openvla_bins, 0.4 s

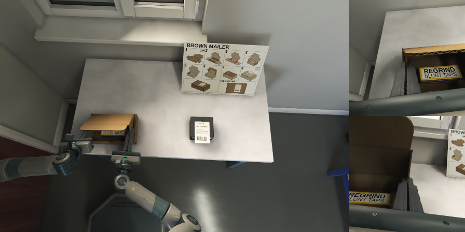R -218 73 1100, 5 -87 49, 100 8 3, 2. L -426 64 1081, 0 -48 88, 100 -5 -2, 2. Base. Camera 1969, 0 -33 -94

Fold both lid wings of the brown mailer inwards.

128 130 131 136 129 128 0 128 131 130 136 128 128 0 128 128 128
